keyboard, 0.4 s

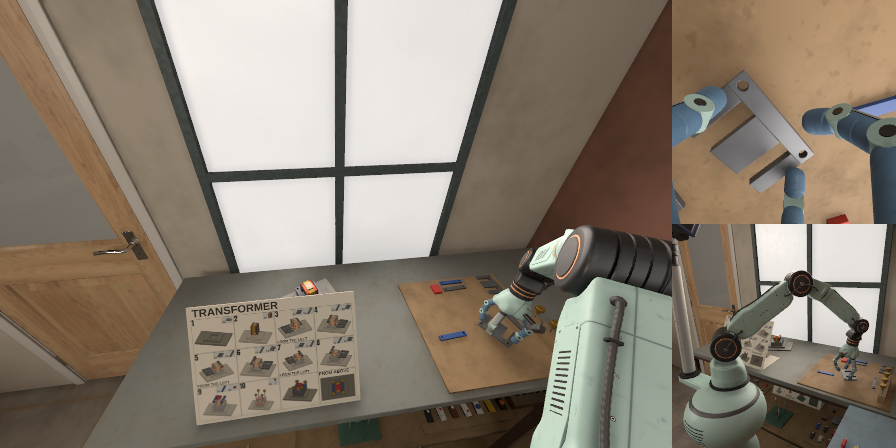R 503 661 421, -18 98 -11, -85 -10 52, 69, tips 0 -55 147, 20 12 142, -37 33 147. Base. Camera 734, 0 53 85, 100 0 0

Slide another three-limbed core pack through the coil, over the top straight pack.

> a81 r39 w22 x15
